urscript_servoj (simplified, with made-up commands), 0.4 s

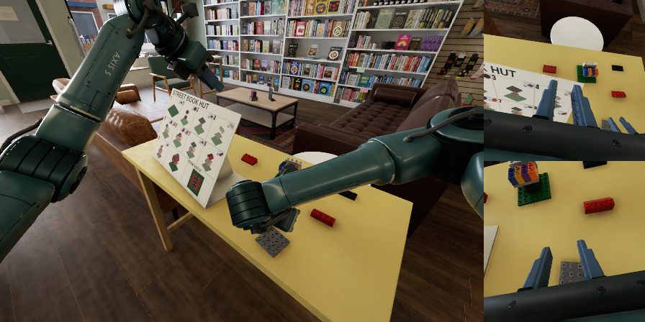R joints 100 14 -110 113 -121 102 134, 460 -85 83, 59 -40 -70, -56 -83 0, 38. L joints 87 16 -36 67 -114 91 -7, 640 84 342, 50 -50 -71, -72 -70 -1, 22. Torso joints 266. Base. Camera 118 2 454, 84 2 -55, 3 -100 0
right: servoj([1.7515, 0.2432, -1.9170, 1.9759, -2.1048, 1.7730, 2.3335])
right: rq_move(166)
left: servoj([1.5181, 0.2825, -0.6342, 1.1721, -1.9958, 1.5849, -0.1208])
left: rq_move(203)
set_torso([0.266])
set_base([0.000, 0.000, 0.0000])

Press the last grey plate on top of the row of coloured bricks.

right: servoj([1.7903, 0.0581, -1.9993, 1.8679, -1.8807, 1.8051, 2.6104])
left: servoj([1.5224, 0.2809, -0.6338, 1.1672, -1.9951, 1.5862, -0.1222])
set_torso([0.264])
